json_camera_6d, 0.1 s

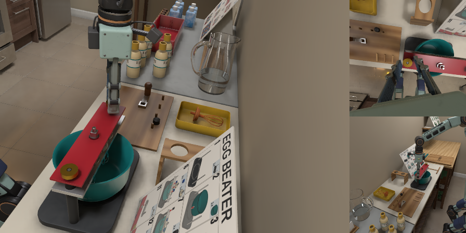R -144 -41 663, -15 80 59, 23 61 -76, 41. Base. Camera 1380, 15 -79 -59
{"arm": {"position": [-0.144, -0.041, 0.663], "rotation": [0.961, -0.024, 0.277, 0.234, 0.605, -0.761], "gripper": 0.041}, "base": [0.000, 0.000, 0.000]}

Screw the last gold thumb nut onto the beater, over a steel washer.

{"arm": {"position": [-0.144, -0.042, 0.663], "rotation": [0.957, -0.032, 0.288, 0.248, 0.605, -0.757], "gripper": 0.041}, "base": [0.000, 0.000, 0.000]}
